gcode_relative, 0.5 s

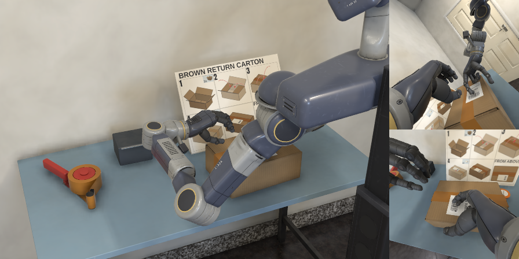R 366 101 128, 3 62 -78, 98 -18 -10, 72, tips 15 3 125, 24 90 126, 7 90 125, -10 40 66, -21 39 60. L 409 182 207, -1 -75 -67, 1 67 -75, 30, tips 15 -24 124, 21 -69 126, 4 -69 126, -13 -69 121, -27 -71 109. Base. Camera -826 867 1053, 78 -37 -51, -44 -90 -2

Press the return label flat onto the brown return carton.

T1 G91 G1 X0.1 Y-1.0 Z2.8 A0.0 B0.0 C0.0 S72.2
T2 G91 G1 X-0.3 Y-0.6 Z0.2 A0.0 B0.0 C0.0 S31.6
T2 M100 (thumb) 0.1 1.5 0.6
T2 M100 (index) 0.0 -2.0 0.0
T2 M100 (middle) 0.0 -2.5 0.0
T2 M100 (ring) -0.1 -2.9 0.1
T2 M100 (little) 0.5 -2.6 0.0
